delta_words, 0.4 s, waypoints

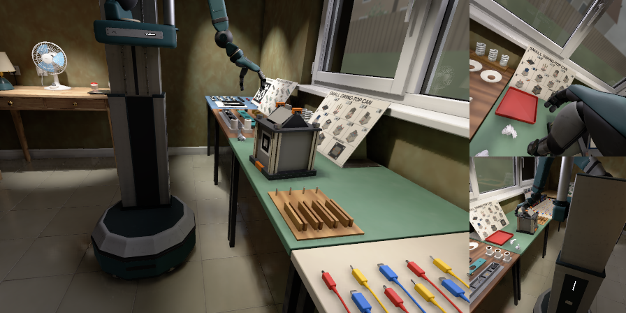R 83 114 1159, 9 99 12, 98 -7 -19, 70, tips 15 4 124, 24 89 125, 7 89 126. Base. Camera 1095, 2 36 93, 100 -5 0

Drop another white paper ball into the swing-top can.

R left 21 down 28 away 52 tipnear 7 ccw 14 tipleft 3 close 1t500500500i500500500m500500500 B500500500
